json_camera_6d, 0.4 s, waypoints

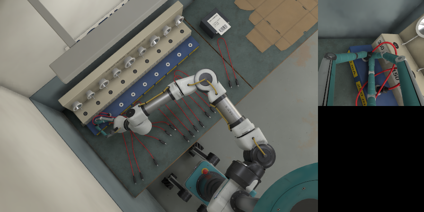R -325 93 1468, -84 2 54, 4 -100 9, 4, tips 0 -17 197, 5 2 199, -1 2 200. Base. Camera 1525, 0 -18 -98
{"arm": {"position": [-0.325, 0.093, 1.468], "rotation": [-0.540, -0.095, -0.836, 0.037, -0.995, 0.090], "gripper": 0.004, "thumb": [0.000, -0.017, 0.197], "index": [0.005, 0.002, 0.199], "middle": [-0.001, 0.002, 0.200]}, "base": [0.000, 0.000, 0.000]}

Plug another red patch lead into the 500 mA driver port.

{"arm": {"position": [-0.326, 0.092, 1.464], "rotation": [-0.548, -0.092, -0.831, 0.040, -0.996, 0.085], "gripper": 0.064, "thumb": [0.000, 0.017, 0.183], "index": [-0.041, -0.024, 0.168], "middle": [0.044, -0.025, 0.166]}, "base": [0.000, 0.000, 0.000]}
